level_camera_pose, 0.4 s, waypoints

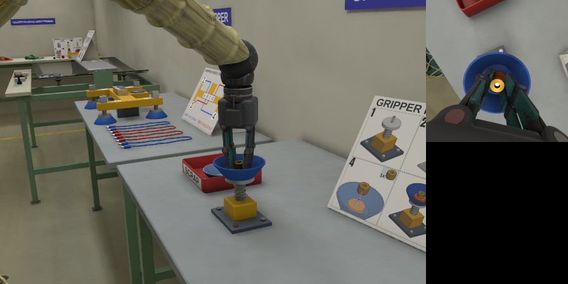R 50 313 953, 0 100 1, 95 0 -30, 25. Camera 458, -1 27 96, 100 3 0
R513578488500600501595500470025

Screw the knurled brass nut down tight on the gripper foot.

R512579488501600501589500454000
